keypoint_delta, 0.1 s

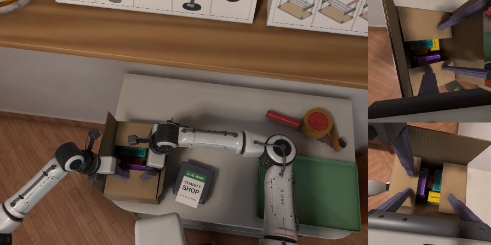R -118 1112 331, -30 95 5, 12 -1 99, 128. L -193 1112 270, 41 91 3, 91 -41 -10, 0. Base. Camera 1239, 1 92 38, 100 -1 0

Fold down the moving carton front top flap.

R499506500500498497499502497 L496487498502500500502500500 B500500500
